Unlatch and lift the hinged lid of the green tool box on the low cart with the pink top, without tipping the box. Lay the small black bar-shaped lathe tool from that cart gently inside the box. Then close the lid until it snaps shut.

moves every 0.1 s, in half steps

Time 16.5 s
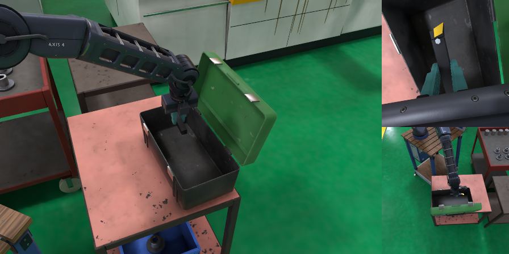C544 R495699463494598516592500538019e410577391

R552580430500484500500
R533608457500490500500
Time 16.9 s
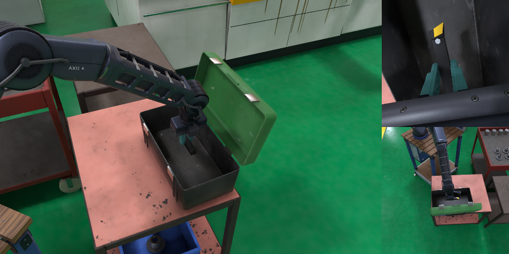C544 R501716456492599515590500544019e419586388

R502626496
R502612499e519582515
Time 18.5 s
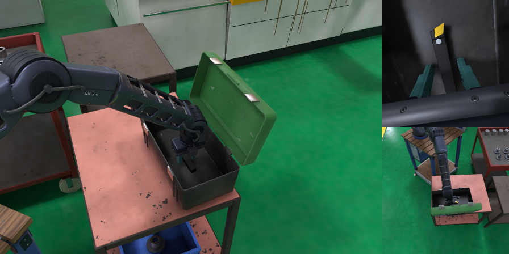C544 R501737455492598516590500544043e423603391

R500436500
R500402500500500500503
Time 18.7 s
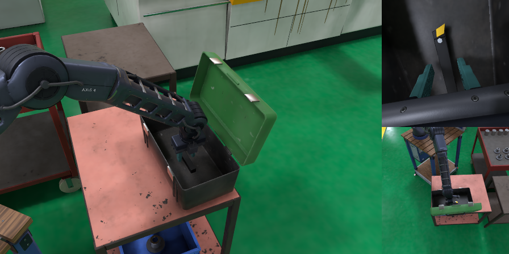C544 R501732455492598516590500544043e423600390

R501378502
R503366500
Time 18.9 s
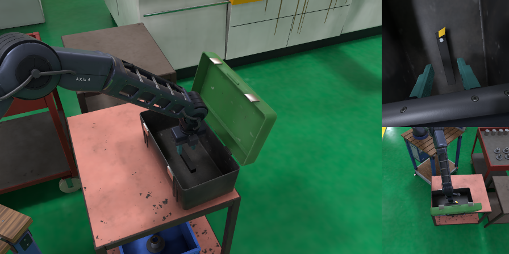C544 R501722455493598516590500544046e421593389

R506364501500500497506
R511362504500500493500
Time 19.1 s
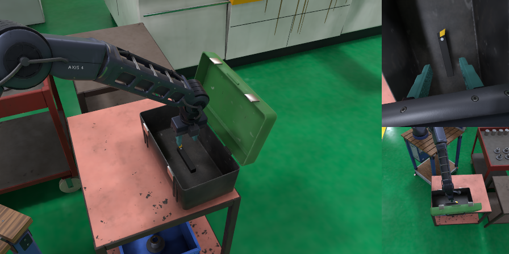C544 R501710456493599516590499544049e419586388

R517364509502500486503
R528364517501502479500
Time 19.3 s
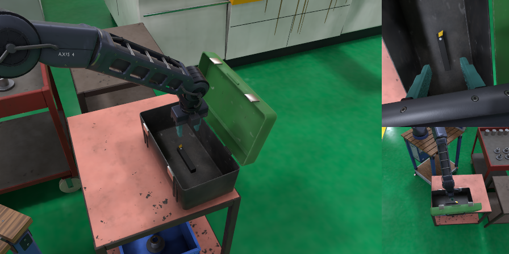C544 R503699456497599516590495544052e416578387

R539366521501502472505
R545368526502504466500
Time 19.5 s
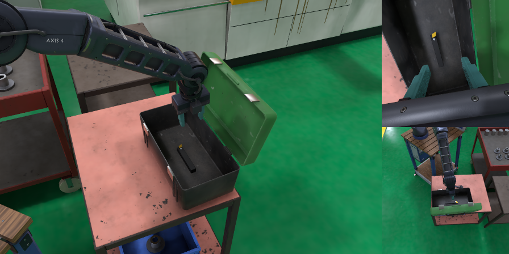C544 R506688458506598517589488543057e412572386

R551370527504504462504e441446512
R552370528504504459500
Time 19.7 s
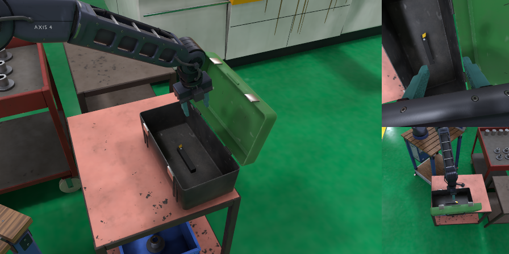C544 R509680460514598517589480542061e408568387

R561374531504502462503
R572386538503502465500
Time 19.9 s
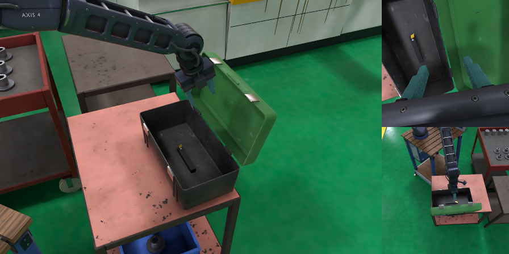C544 R515667463527594519585468541064e403564388

R590406545503502470500
R603436553503502478500
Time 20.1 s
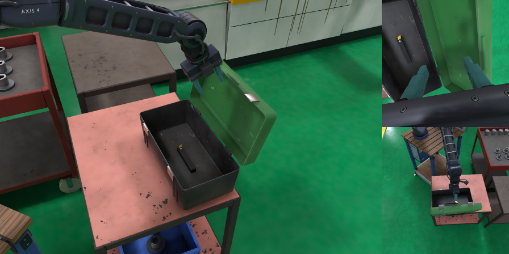C544 R522659467535592519583460540064e402565389

R603464550501502484500
R590486542
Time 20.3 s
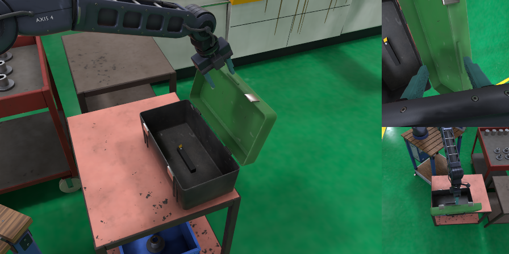C544 R531656471539590519581457540064e407572391

R561498531
R535500516
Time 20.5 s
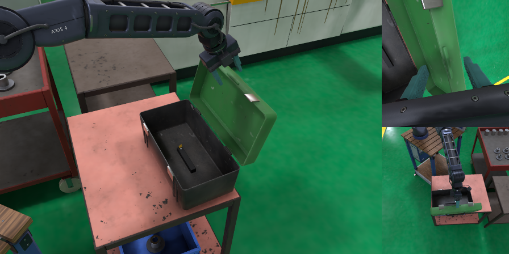C544 R536656474539590519581456539064e412580391

hold
hold
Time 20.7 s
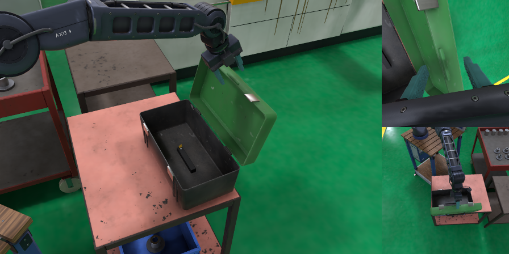C544 R537656474540590519581456539064e413583391

hold
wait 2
R505516504
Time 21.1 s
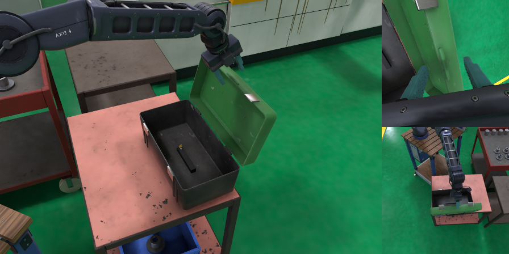C544 R537656474540590519581456539064e413582391

R516534508
R527562512
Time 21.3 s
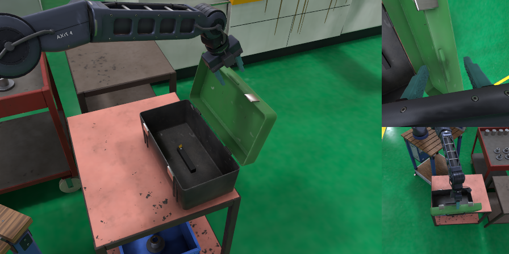C544 R538658475540590519581456539064e414584391

R535576516
R535582516
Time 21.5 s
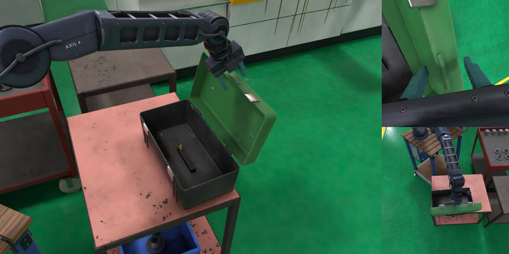C544 R541664476540590519581456539064e418591391

R529572515
R511542504
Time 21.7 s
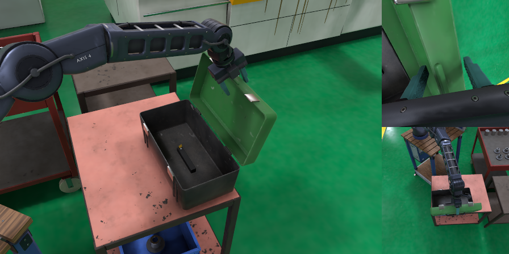C544 R544670477540590519581456539064e421599391

R488510494
R459482483
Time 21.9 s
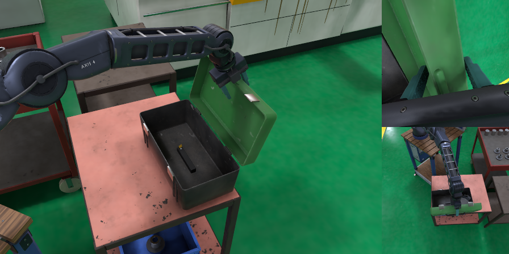C544 R544673477540590519581456539065e421600392

R439470473
R418468462500500503500
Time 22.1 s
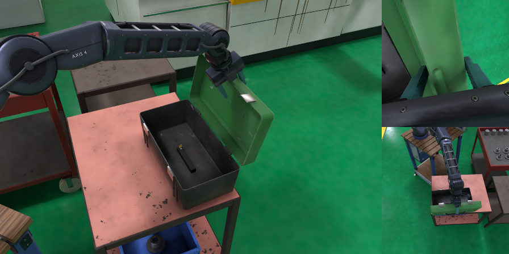C544 R540670475540590519581456539065e417592392

R403470455498500504506
R393478448
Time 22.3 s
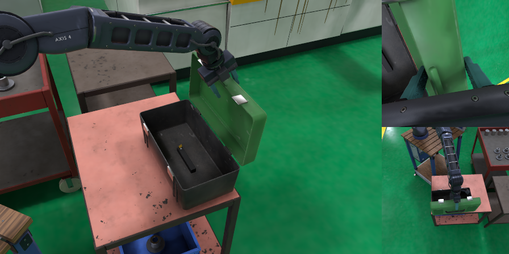C544 R533668472539590519581456539065e410580392

R387488448498500504514
R393498448498500504500
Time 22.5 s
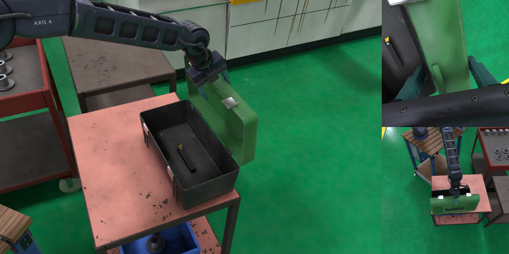C544 R524666467538590519581457540079e403569391

R404506453498500504508
R410522455500500497500
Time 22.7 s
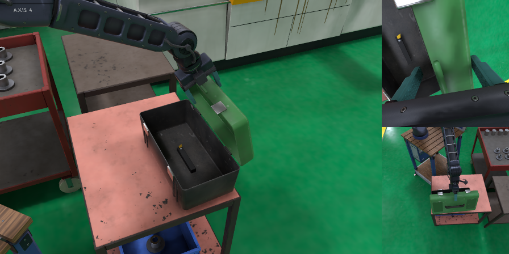C544 R515667463537591519582458540088e397562390

R412536457504500489507
R413550458508500481500
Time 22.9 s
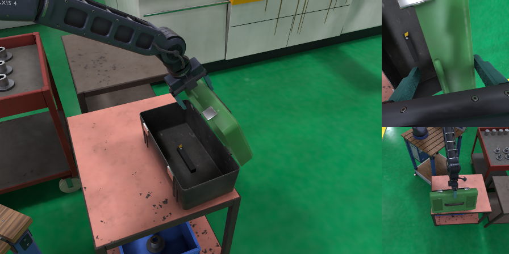C544 R508669460539590519581456539095e392556389

R420560461510500480500
R427568463510500480500
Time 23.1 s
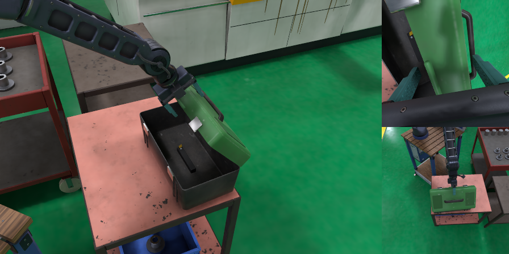C544 R501674456545587522578450538095e387552389

R435574467510500480500
R441576469510500477500
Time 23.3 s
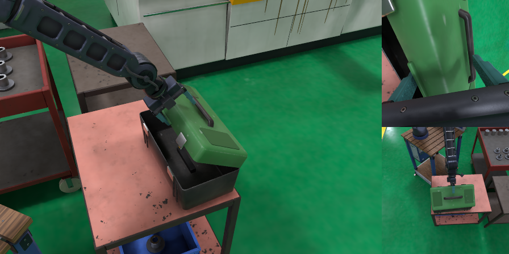C544 R495680453550583525575445537095e384550389

R448578474510500477500
R456572478510500480500
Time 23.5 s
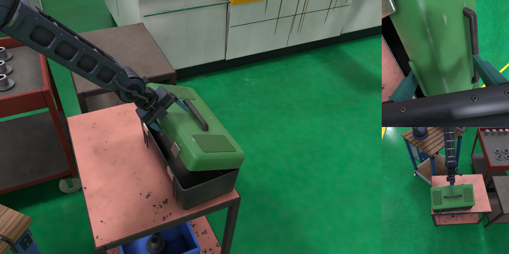C544 R491686451555579527571438535095e382551391

R464562482509500483500
R470550487506500485500
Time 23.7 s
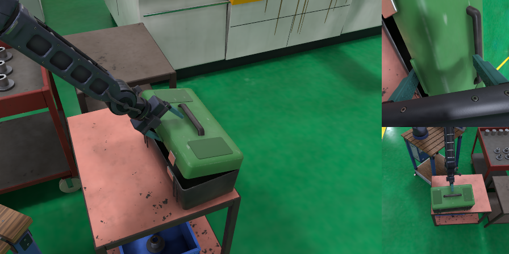C544 R488692450559575529567434533095e382553392

R473542488506500488500
R470538487
